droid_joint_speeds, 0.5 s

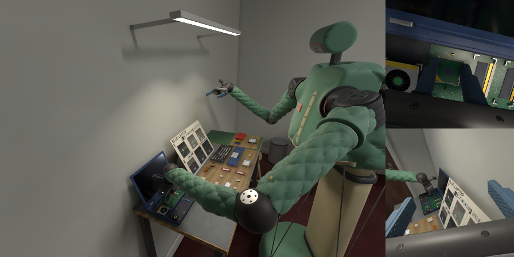R joints 0 49 26 124 -74 59 -35, 635 -442 474, 62 77 -14, 78 -63 2, 110. L joints 65 39 -87 85 -118 61 32, 888 196 24, 28 -10 -96, -33 -94 0, 34. Torso joints 799. Base. Camera 584 939 771, 15 -91 -38, -99 -14 -6

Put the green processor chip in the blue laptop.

[0.00, 0.00, 0.00, 0.00, 0.00, 0.00, 0.00, 0.00, 0.00, 0.01, 0.01, 0.01, 0.01, -0.01, 0.00, 0.56, 0.000, 0.000, 0.000, 0.000]
